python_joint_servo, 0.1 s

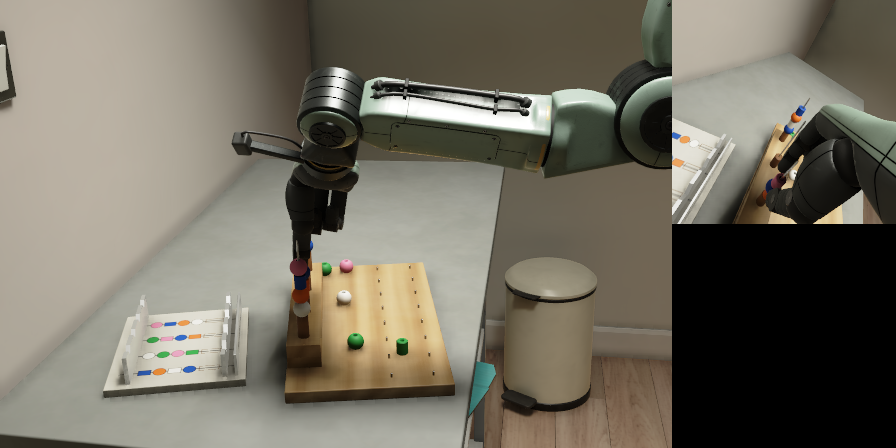R joints 14 6 93 -37 -86 87, 524 -240 135, 17 -5 -98, -17 -99 2, 12, tips 19 33 149, 21 77 150, 8 52 85, -13 49 76. Torso joints 829. Camera 587 813 567, -10 -93 -35, -99 12 -5
arm.servo_j([0.251, 0.101, 1.619, -0.649, -1.502, 1.522])
arm.gripper.move(0.012)
arm.move_thumb(0.019, 0.033, 0.149)
arm.move_index(0.021, 0.077, 0.150)
arm.move_middle(0.008, 0.052, 0.085)
arm.move_ring(-0.013, 0.049, 0.076)
torso.move(0.829)

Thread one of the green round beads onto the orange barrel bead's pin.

arm.servo_j([0.248, 0.086, 1.643, -0.657, -1.525, 1.547])
arm.gripper.move(0.011)
arm.move_thumb(0.020, 0.034, 0.149)
arm.move_index(0.020, 0.079, 0.150)
arm.move_middle(0.008, 0.051, 0.088)
arm.move_ring(-0.013, 0.048, 0.079)
